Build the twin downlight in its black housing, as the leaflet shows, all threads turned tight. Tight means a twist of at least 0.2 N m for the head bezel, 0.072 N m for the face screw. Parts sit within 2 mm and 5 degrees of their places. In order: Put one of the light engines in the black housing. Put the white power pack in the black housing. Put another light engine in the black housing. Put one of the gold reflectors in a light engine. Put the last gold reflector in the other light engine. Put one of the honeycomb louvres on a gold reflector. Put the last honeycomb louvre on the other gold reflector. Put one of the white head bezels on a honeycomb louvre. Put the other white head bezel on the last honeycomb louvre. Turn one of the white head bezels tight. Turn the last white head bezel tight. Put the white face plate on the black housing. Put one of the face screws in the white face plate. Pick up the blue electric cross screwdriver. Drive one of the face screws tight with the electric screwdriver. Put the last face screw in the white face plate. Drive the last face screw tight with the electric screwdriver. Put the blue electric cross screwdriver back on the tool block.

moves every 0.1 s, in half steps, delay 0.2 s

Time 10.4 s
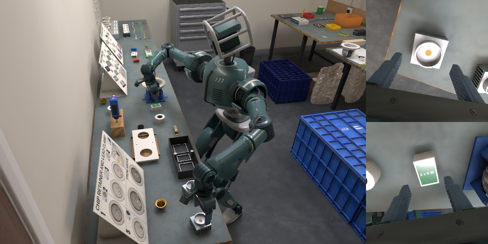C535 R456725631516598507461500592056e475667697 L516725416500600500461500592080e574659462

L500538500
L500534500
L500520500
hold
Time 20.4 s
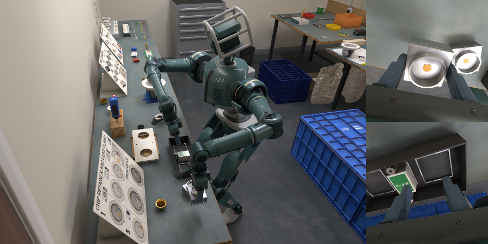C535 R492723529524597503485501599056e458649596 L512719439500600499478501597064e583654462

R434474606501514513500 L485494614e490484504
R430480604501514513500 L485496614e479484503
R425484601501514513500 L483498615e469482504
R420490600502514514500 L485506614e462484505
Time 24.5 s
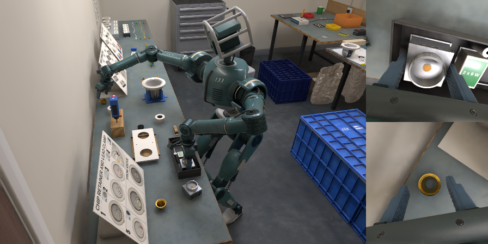C535 R365728651464590523554500584061e452661668 L504734495500600499479501598064e567652464

L500508500
L500506500
L500504500
hold
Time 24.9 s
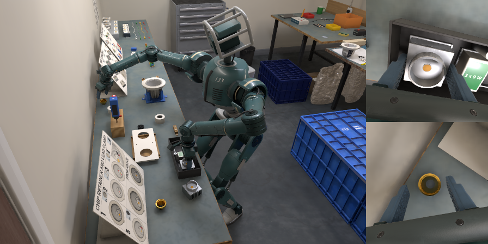C535 R365728651464590523554500584061e452661668 L504736495500600500479500598064e567653464

hold
L500500500500500500500
hold
hold
hold
L500498500
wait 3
L500500500500500500510
L500500500500500500506
hold
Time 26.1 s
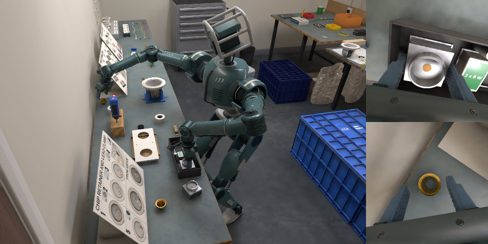C535 R365728651464590523554500584061e452661668 L504736495500600500479500598064e567653464

hold
hold
hold
L501476499
L502450493500498500500
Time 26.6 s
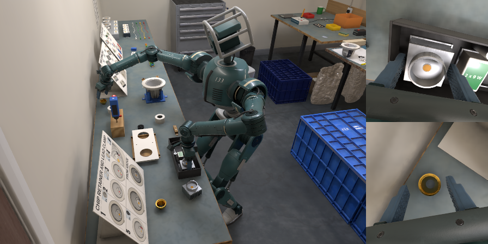C535 R365728651464590523554500584061e452661668 L504736495500600500479500598070e567653464

L505438463500488500500
L510440431500478500500
L514458409500474500500
L515480397500474500510
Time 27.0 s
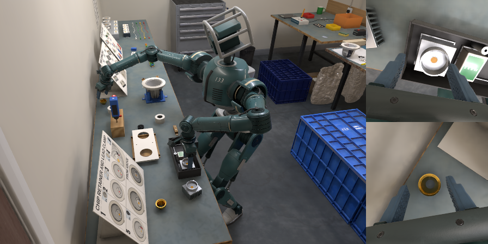C535 R365728651464590523554500584061e452661668 L505725489500600500472500596070e571650464

L515496392500472500500e533506497
L516502399499472499500
L512512427499480499500
L506522456500490500500
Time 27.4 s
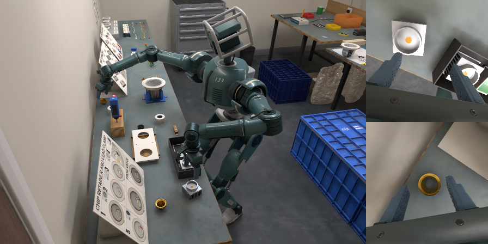C535 R365728651464590523554500584061e452661668 L508721467499600500453499588080e581651463

L501516480500496500500
hold
hold
hold
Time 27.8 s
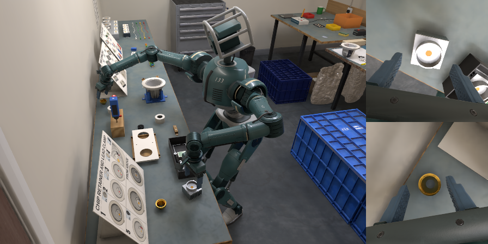C535 R365728651464590523554500584061e452661668 L509724458500600501446499584080e583653463

L496518501
L494536503
L496542501
L499540501e496526496
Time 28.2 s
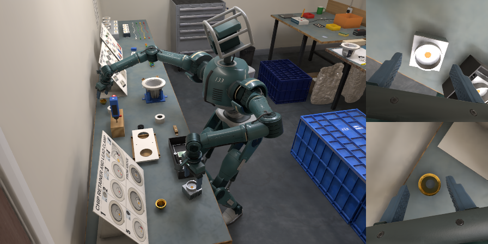C535 R365728651464590523554500584061e452661668 L509727458500600500447500585080e582654462

L500538500
L500532500
L500518500
hold
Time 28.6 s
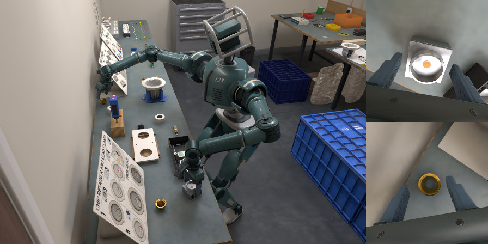C535 R365728651464590523554500584061e452661668 L508736458500600500447500585080e580658462

hold
hold
L500500500500500500474
hold
hold
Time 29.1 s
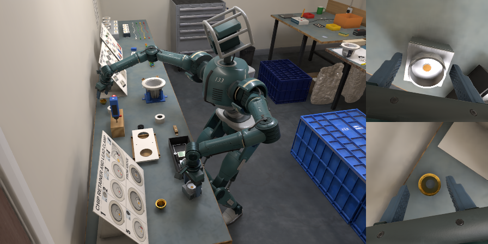C535 R365728651464590523554500584061e452661668 L508737459500600500447500585080e580659462

hold
hold
hold
hold
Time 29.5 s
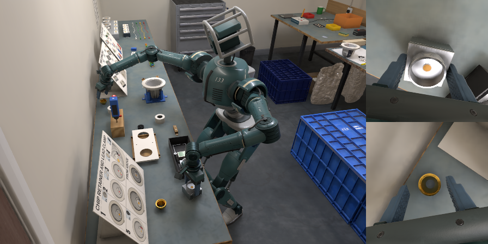C535 R365728651464590523554500584061e452661668 L508737459500600500447500585064e580659462

hold
R501522501
R501540501
R501540501
R500528500
R500520500
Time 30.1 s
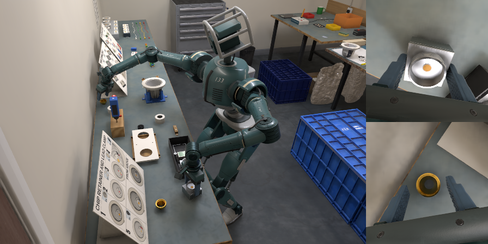C535 R365733651464590523554500584061e451663667 L508737459500600500447500585064e580659462

R500518500
hold
R500502500
hold
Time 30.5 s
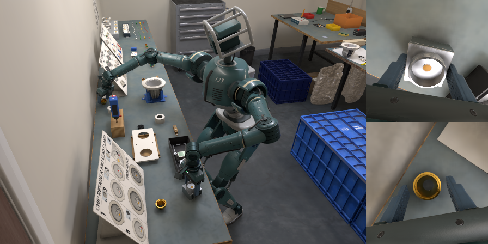C535 R365738651464591523554500584061e451665667 L508737459500600500447500585064e580659462

hold
R500500500500500500477
hold
hold
hold
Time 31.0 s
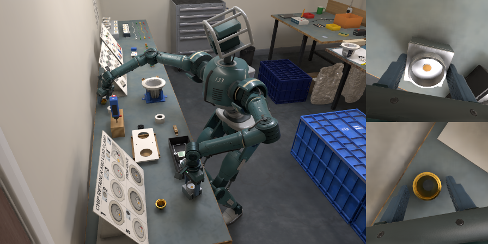C535 R365738651464590523554500584057e451665667 L508737459500600500447500585064e580659462

hold
hold
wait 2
R510474493499498499500 L500470500
R526448481497494497500 L499438501500502500500
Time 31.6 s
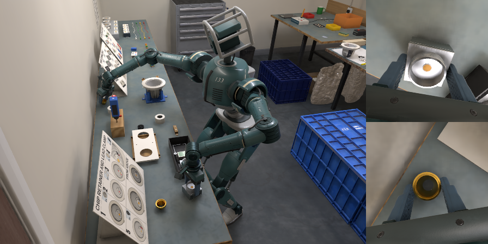C535 R365738651464590523554500584044e451665667 L508737459500600500447500585064e580659462

R554436459496488493500 L497410511500508500500
R575438440496482490500 L495402527500514500500
R585440430495480488500 L489422559500514500500
R590440429495480488500 L484454593500512500500e480470508
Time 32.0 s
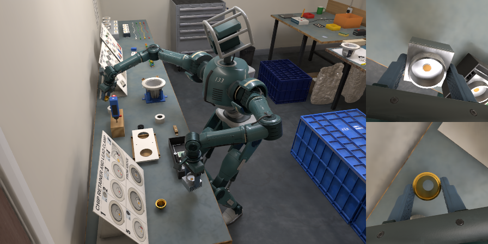C535 R374727645466592519548500588044e454661672 L508723460500600500450500587064e582656462

R591442431495480488500e519478521 L482478611500512500500e467472508
R591444431496480487500 L481490615500510500500e454478509
R595450427496478487500 L481498615500510500500e447480510
R597458422495478486500 L481500615500512500500e438480516
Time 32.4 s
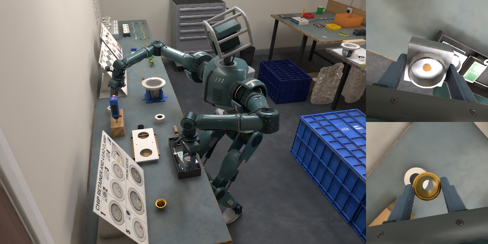C535 R393714630470595510534500594044e459657680 L505714481500600500459500591064e579649464

R598468424495478486500 L481498615500512500500e434478520
R601478421498478486500 L481500615503510500500e427478526
R604488421499478487500 L481504615503510500500
R604496421499478487500 L482512611500510500500
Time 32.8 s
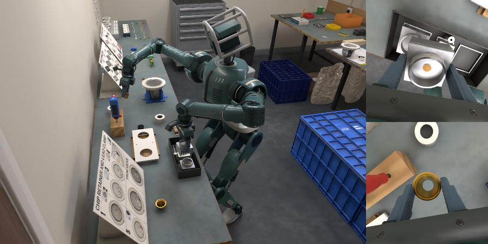C535 R415706613478597504518501598044e460653680 L500714506500600499466501594064e565645467

R604500421498478486500 L484536593500512500500
R604502418498480486500 L488560567501514501500
R604502418501480486500e478470434 L494564535503512500500
R606500420501478486500e479468424 L498554510
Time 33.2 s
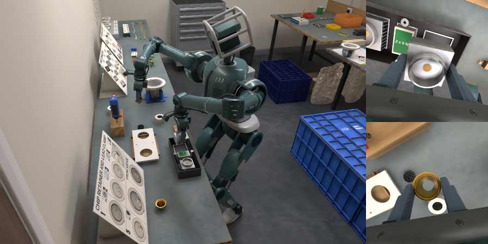C535 R437704597486599500502500600044e457649672 L497720529500600499475501597064e547643475

R604500421499478487500e481472420 L500530500
R600502425501480489500
R582502439502484490500 L500500500
R560502456500488492500
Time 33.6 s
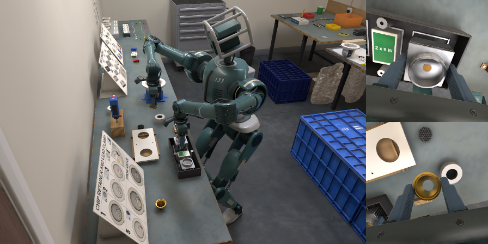C535 R460704580495600499486500599044e452642656 L496729531500600500479500598064e541648477

R532502476 L499500499
hold
R501500499
hold
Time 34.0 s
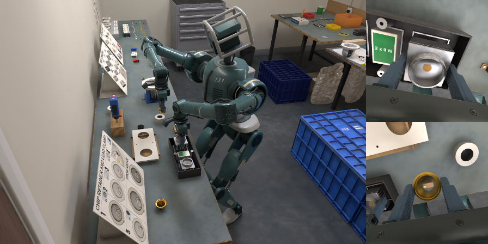C535 R471705572499600500479500598044e451640644 L496729531500600500479500598064e541648477

hold
L500502500
L500506500
L500510500499500501500
L500510500
L500508500
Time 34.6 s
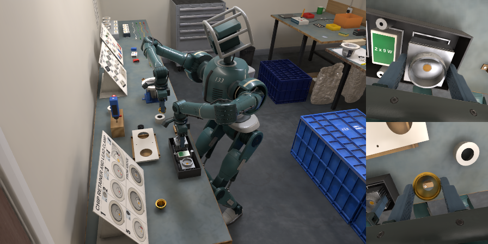C535 R471705572500600500479500598044e451640644 L496730531500600500479500598064e541649476

L500508500
L499508501
L499508501500502500500
L500508500
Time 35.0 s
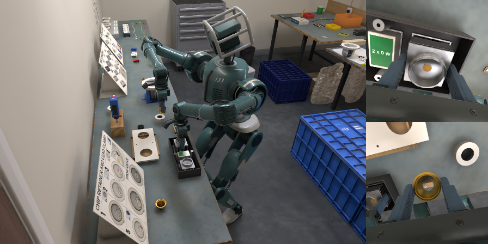C535 R471705572500600500479500598044e451640644 L496732531500600500479500598064e540650477

L501510501
L501510501
L500508500
L500508500
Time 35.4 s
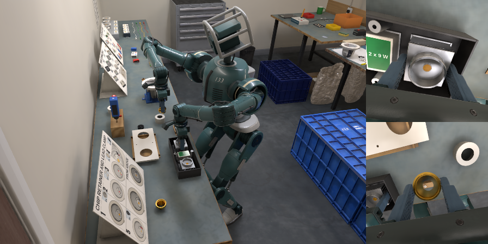C535 R471705572500600500479500598044e451640644 L496735531500600500479500598064e539651477

L500508500
hold
hold
L500498500
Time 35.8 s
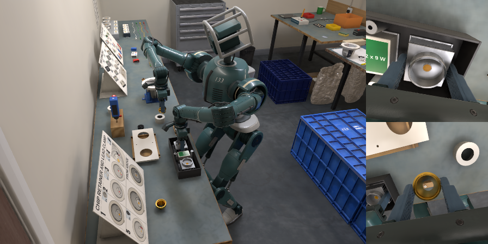C535 R471705572500600500479500598044e451640644 L496736531500600500480500598064e539652477

hold
hold
hold
L500500500500500500510
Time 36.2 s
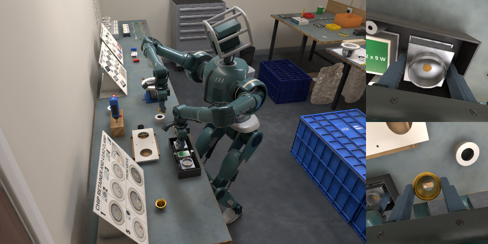C535 R471705572500600500479500598044e451640644 L496736531500600500479500598064e539652477

L500500500500500500505
hold
hold
hold
hold
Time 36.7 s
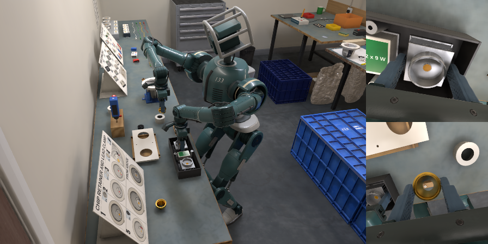C535 R471705572500600500479500598044e451640644 L496736531499600500479500598069e539652477

L500470497
R503500494 L498440489500496500500
R518500473500500506500 L491428454500480500500
R535502446497500514500 L483430419500462500492
R549506420495500521500 L478438396500452500500
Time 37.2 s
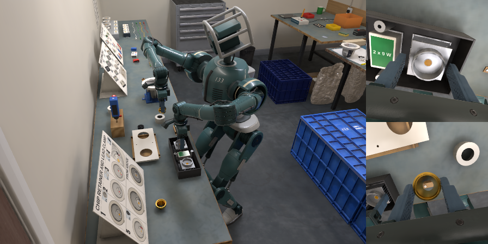C535 R471705571500600500479500598044e450640643 L496730530499600500478500598069e541649476

R560516405495500527500 L475448390500448500500
R561530401494500529500 L474464386500450500500
R561544404493500531500e560486356 L476478381500454500500e530498489
R555556409492498529500e570500363 L474490380499458499500
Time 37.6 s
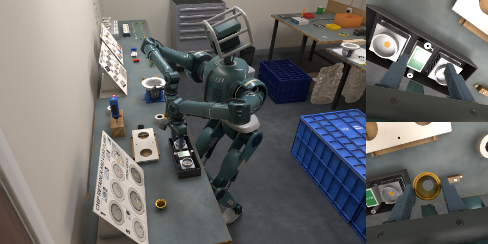C535 R481707555485599497479500598044e454634621 L491716510499600500447500585061e554645470

R549564420492498527500 L473496378499458499500
R535562441493500520500 L473504378500460500500
R521550464495500513500 L473512378500460500500
R508528485 L474520380497456500500
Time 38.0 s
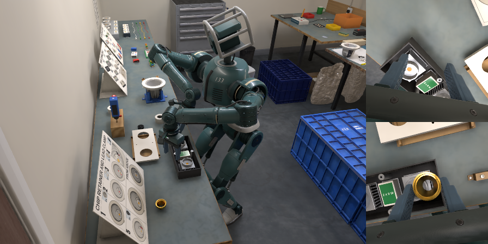C535 R494718536464593492478500598044e469634591 L485712483500600500422500562061e558646468

L474530383497452500500
L474542388497450500500
R500500500 L476552397497452500500
L481554425499466501500
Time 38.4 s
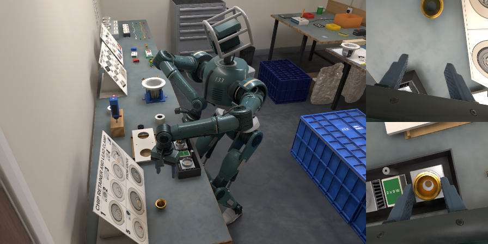C535 R497725531459591490478501598044e474638583 L480716456500600501405500532061e553652469

L488548457499480501500
L494528481
hold
hold
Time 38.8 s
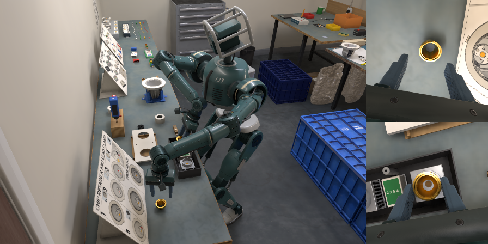C535 R497725531459591490478500598044e474638583 L476727439500600501400500506061e543661472

hold
hold
R500504500
R497508500
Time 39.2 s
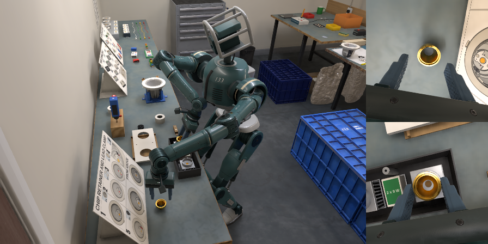C535 R497725531459591491478500598044e474638583 L476728439500600500400500505061e543662472

R497510500
R500508500
R500508500
R500508500
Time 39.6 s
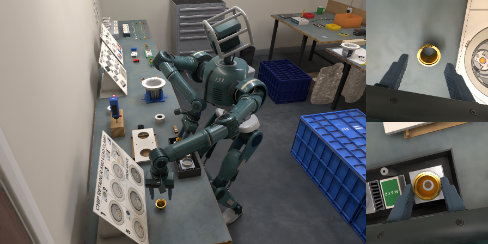C535 R497727531459591491479500598044e473639583 L476728439500600500400500505061e543662472

R500508500
R500508500
hold
hold
